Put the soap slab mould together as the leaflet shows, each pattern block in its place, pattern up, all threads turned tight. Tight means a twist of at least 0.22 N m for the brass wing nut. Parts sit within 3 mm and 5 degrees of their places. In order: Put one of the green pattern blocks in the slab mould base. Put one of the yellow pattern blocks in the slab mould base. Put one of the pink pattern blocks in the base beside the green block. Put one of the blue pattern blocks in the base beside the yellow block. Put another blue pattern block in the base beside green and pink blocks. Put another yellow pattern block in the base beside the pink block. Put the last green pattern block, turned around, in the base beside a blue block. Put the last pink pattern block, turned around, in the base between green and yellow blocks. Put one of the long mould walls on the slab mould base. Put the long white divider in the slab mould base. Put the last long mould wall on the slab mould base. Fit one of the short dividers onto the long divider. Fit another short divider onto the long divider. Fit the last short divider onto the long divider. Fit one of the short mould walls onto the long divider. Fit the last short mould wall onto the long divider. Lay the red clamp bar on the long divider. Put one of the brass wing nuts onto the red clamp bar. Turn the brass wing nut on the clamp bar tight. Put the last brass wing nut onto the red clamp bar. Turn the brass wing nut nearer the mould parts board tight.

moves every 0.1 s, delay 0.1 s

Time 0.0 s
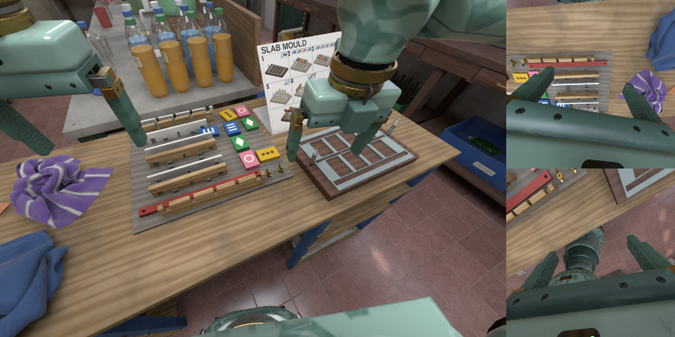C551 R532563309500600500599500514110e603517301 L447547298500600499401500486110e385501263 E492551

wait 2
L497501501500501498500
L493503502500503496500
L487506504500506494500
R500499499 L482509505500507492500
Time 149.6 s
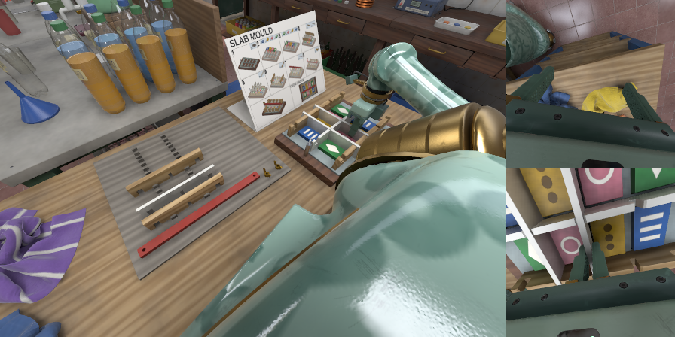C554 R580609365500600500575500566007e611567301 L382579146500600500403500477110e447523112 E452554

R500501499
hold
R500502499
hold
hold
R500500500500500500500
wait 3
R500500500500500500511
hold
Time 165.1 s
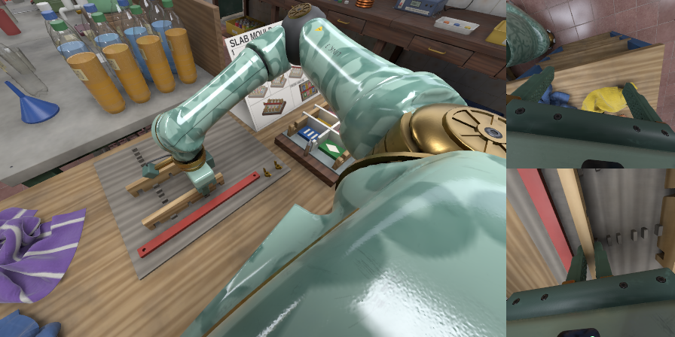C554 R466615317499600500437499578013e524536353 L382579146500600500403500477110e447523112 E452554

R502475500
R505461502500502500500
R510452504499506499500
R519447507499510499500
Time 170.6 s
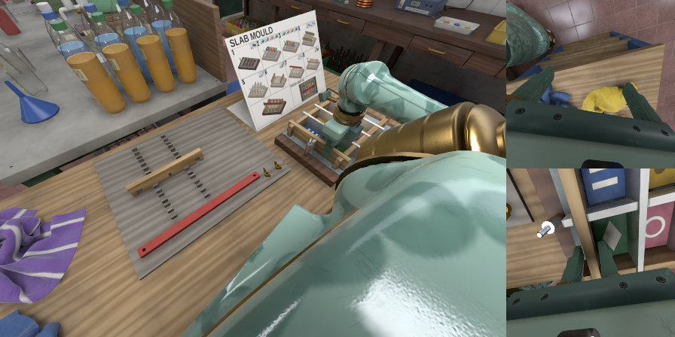C554 R556606344500600500575500566024e612564300 L382579146500600500403500477110e447523112 E452554

R499467500e504479510
R498464501500500500504e503477512
R491470504500496500500e498479519
R481479507499492500500e494482527
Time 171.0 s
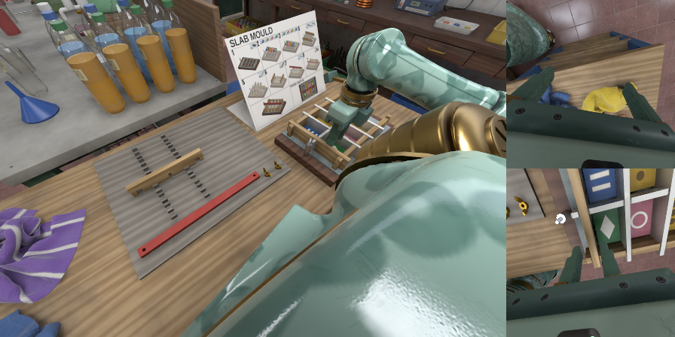C554 R554593345500600501574500567028e613555306 L382579146500600500403500477110e446523112 E452554

R469486512499488500500e485484539
R460491514500485500500e479485544
R456495510500483500500e476483543
R454497503500482501500e472482540
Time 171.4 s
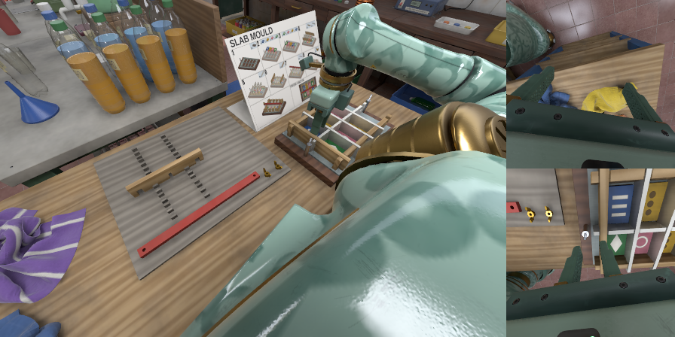C554 R539588349500600500558500581028e605548323 L382579146500600500403500477110e447523112 E452554

R446499495500480501500
R439499490500477501500
R435500486500474501500
R434501485500473501500
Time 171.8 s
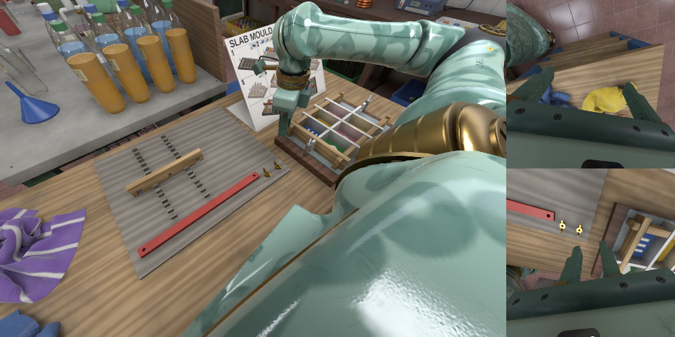C554 R514588346501600500528500596028e586535342 L382579146500600500403500477110e447523112 E452554

R434501488500472501500
R434500491500472501500
R433500494500472502500e432483516
R433501496499472502500
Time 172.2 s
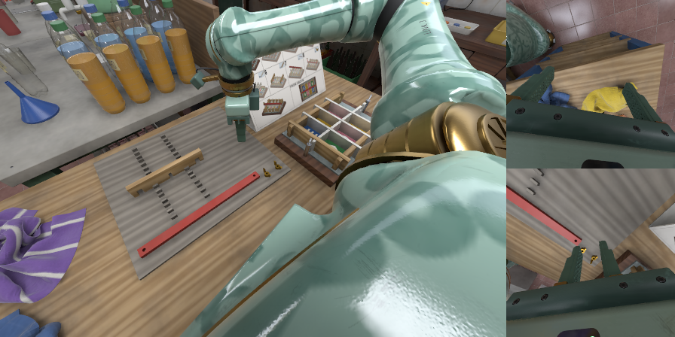C554 R486588342501600500487500599028e556524353 L382579146500600500403500477110e447523112 E452554

R433502497500473501500
R435506497500474501500
R441516498500476502500
R450525499500479502500
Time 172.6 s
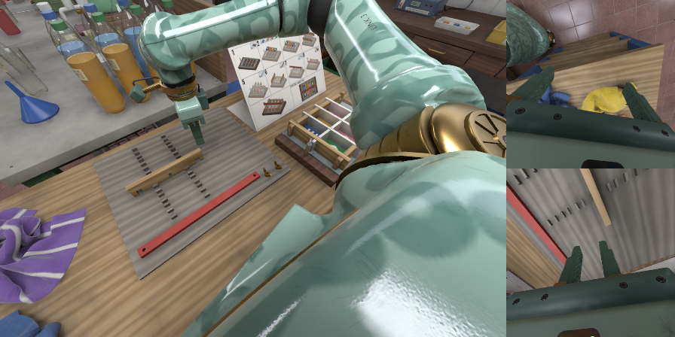C554 R458591340501600499451501587028e528526353 L382579146500600500403500477110e447523112 E452554

R465528499500485501500
R480527500501491501500
R491520501
R498513502
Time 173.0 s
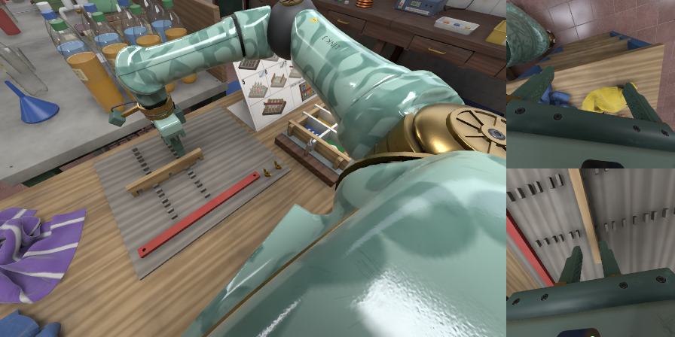C554 R448602340501600500438501578028e517533351 L382579146500600500403500477110e447523112 E452554

R500507501500499501500
R500503501
R500501500
hold
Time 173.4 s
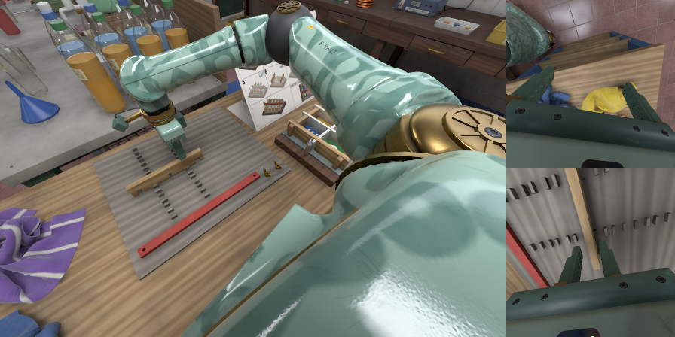C554 R447604340500600500437500578028e517535351 L382579146500600500403500477110e447523112 E452554

hold
hold
R500511500
R500522499
R500525499
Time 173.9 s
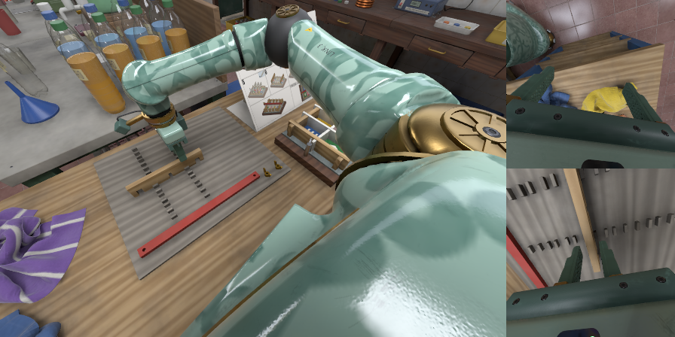C554 R447609340500600500437500578028e516538351 L382579146500600500403500477110e447523112 E452554

R501521500
R501513500
hold
hold
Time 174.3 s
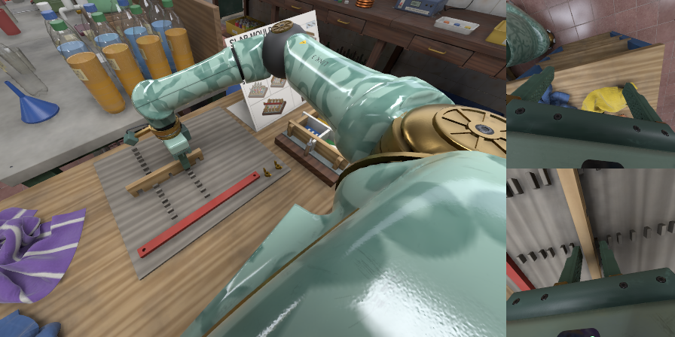C554 R447615340500600500437500578028e516541351 L382579146500600500403500477110e447523112 E452554

R500499499500500500472
hold
hold
hold
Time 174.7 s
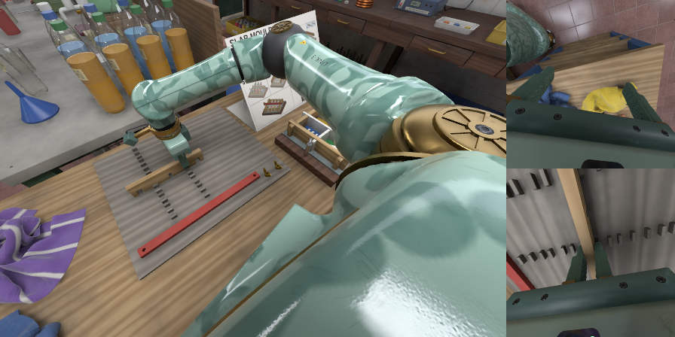C554 R447615340500600500437500578013e516541351 L382579146500600500403500477110e447523112 E452554

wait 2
R502488501
R504474501500501500500
R510460503500503500500
R518452505500505500500
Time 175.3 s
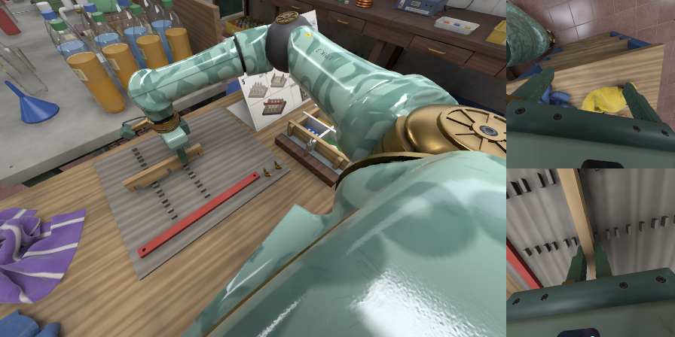C554 R449605340500600500439500579013e519536352 L382579146500600500403500477110e447523112 E452554

R530452510500508500500e533468506
R542459513500512500500
R551473515499515499500
R557486517499516499500
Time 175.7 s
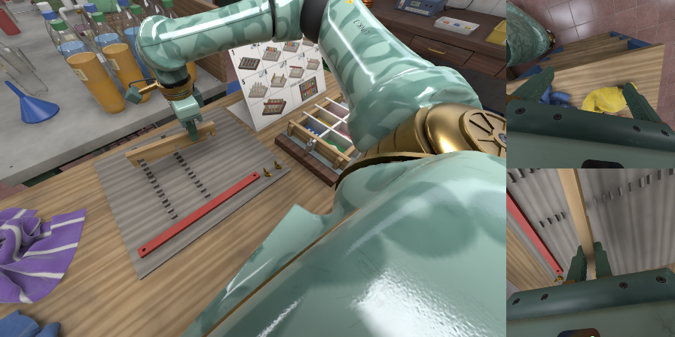C554 R466588345499600500452499588013e537525354 L382579146500600500403500477110e447523112 E452554

R562495519500517499500
R565499519500518499500
R566500519500518499500
R566499519500518499500
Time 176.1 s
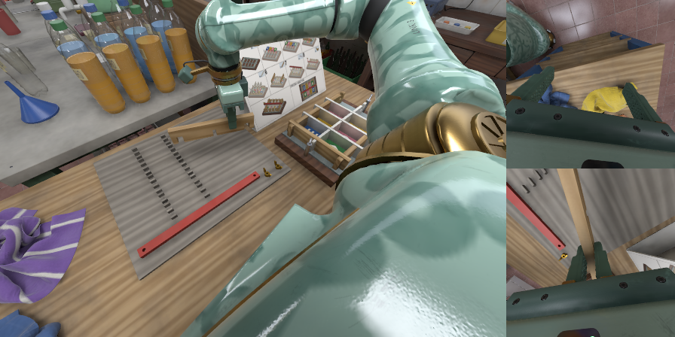C554 R493587353499600500476499597013e565528351 L382579146500600500403500477110e447523112 E452554

R567500519500518499500
R567500519500519499500
R566499519500519499500
R566499520500518499500
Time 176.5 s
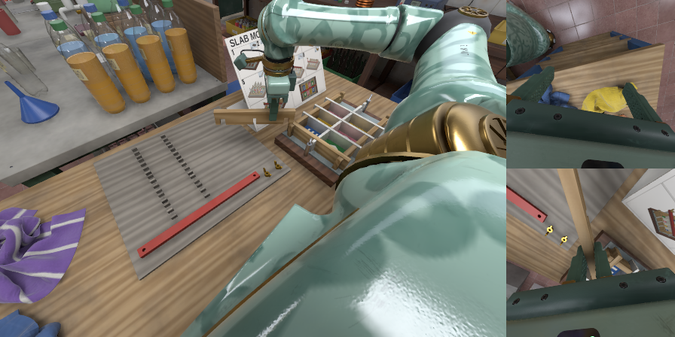C554 R520587362499600500503500600013e590537340 L382579146500600500403500477110e447523112 E452554

R567500519500518499500
R567500519500519499500e531522466
R567500519500519499500e524521469
R566500519500518499500
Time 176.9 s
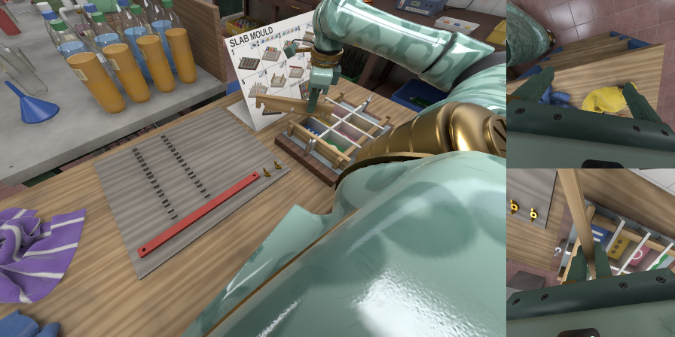C554 R548587370499600500530500595013e604547325 L382579146500600500403500477110e447523112 E452554

R566500519500518499500
R567500519500518498500e512508480
R567499519501518499500e508508485
R566500519501519499500e505507489
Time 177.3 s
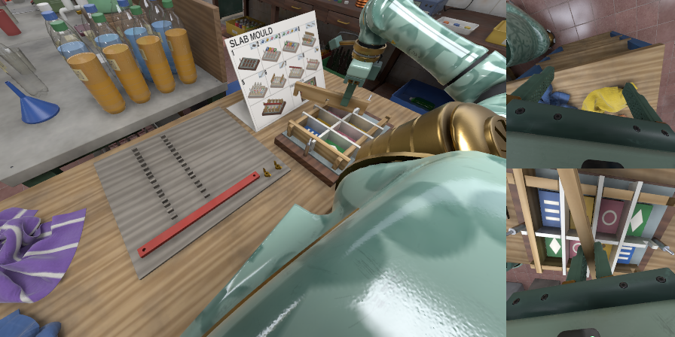C554 R576587379499600500554501584013e609550316 L382579146500600500403500477110e447523112 E452554

R564503518500518499500e501504497
R559506516500516499500e499504500
R546509513501513499500e498505502
R533511509501509498500e497507502
